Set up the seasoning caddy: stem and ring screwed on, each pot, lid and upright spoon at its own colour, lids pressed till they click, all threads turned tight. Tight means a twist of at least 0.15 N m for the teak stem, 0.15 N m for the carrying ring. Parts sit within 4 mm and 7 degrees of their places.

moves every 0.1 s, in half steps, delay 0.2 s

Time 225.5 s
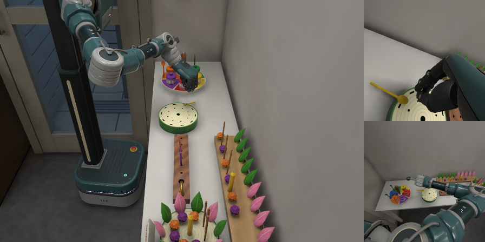C540 R506680512500600501594500466000t515540623i524549625m507550624r490541560l479540554e433617451

R479514448499510502500
R488522470
R495516488
hold
hold
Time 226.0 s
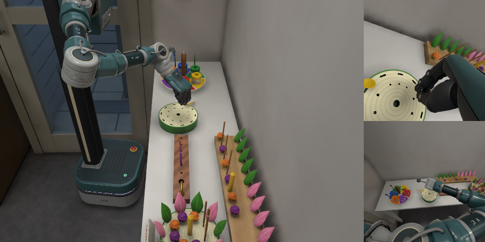C540 R501683496499600500591501458000t515540623i524549625m507550624r490541560l479540554e423615447

hold
Rt500501500i500502500
Rt500490503i501514503m499495495r500500501
Rt500474504i499533504m498488477r500500502l500500501
Rt499462502i494546500m498490461l500500502
Rt501464499i491541496m500498462r500501503
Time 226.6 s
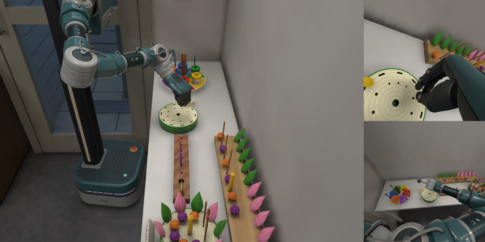C540 R501683496499600500591501458002t515535625i524558627m506547621r490541561l479540554e423615447

Rt501474497m501505475r500500502l500500502
Rt500483496m502504489r500500502
Rm501503495l500500502
Rr500500502
Rr500499501
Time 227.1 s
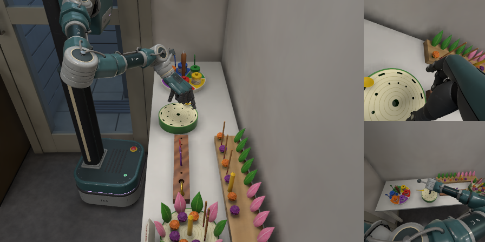C540 R501683496499600500591501458067t515491624i516603625m506543575r490541564l478540557e423615447

Rt500502501i499499500r500499501l501499501
R500502508t500511502i499494501r500499501
R503504518498502501500t500515501i499489501
R508508529496502501500i500491500
R512510539493500502500e545514517
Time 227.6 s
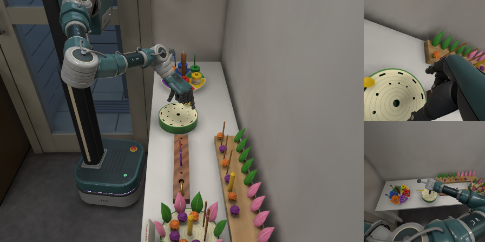C540 R501684497499600500591501458062t515493624i515597626m506544574r490540566l479539559e423615447

R514514546493500502500i500493491e552516521
R517514551493500502500t500500497i500491485
R516516552493502504500t500504493i501490483
R516516552493502504500t501511486i502491490
R516516552493500504500t501511484i502490496
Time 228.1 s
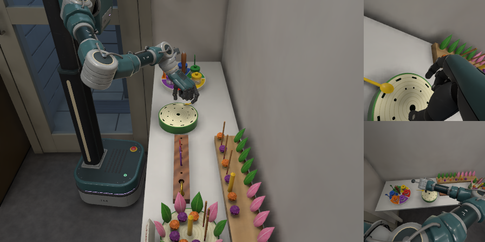C540 R505688509496600493590501457041t515505623i515580612m506544574r490540566l479539559e439621454

R517518551493500504500t501511488i501490499
R515522548493500504500t501510495i501492500
R513528548491502502500t501510499i500495500e546522542
R509532540493502502500t501510500i501496500
R508534529496500501500i500497500
